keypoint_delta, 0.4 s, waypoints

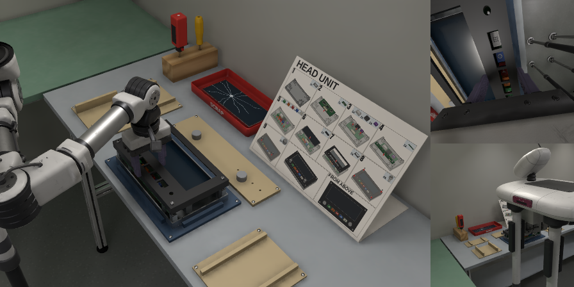R -160 863 916, 0 100 0, -81 0 -58, 61. Base. Camera 1804, 1 65 76, 100 -1 0

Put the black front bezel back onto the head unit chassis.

R500515499492500495508501506 B500500500
